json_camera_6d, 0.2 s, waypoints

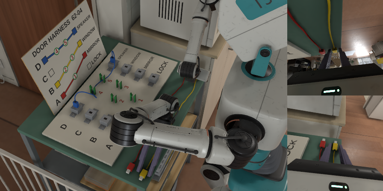R 255 -100 1587, 32 -1 95, 89 34 -30, 32. L 5 272 1259, -31 94 11, 89 33 -30, 32. Base. Camera 1144, 0 -66 -75
{"right": {"position": [0.255, -0.100, 1.587], "rotation": [0.318, -0.941, -0.114, 0.893, 0.337, -0.297], "gripper": 0.032}, "left": {"position": [0.005, 0.272, 1.259], "rotation": [0.319, -0.007, 0.948, 0.894, 0.334, -0.298], "gripper": 0.032}, "base": [0.000, 0.000, 0.000]}

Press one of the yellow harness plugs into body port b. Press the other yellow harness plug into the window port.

{"right": {"position": [0.255, -0.100, 1.587], "rotation": [0.318, -0.941, -0.113, 0.893, 0.337, -0.297], "gripper": 0.000}, "left": {"position": [0.005, 0.272, 1.259], "rotation": [0.324, -0.005, 0.946, 0.890, 0.339, -0.303], "gripper": 0.000}, "base": [0.000, 0.000, 0.000]}
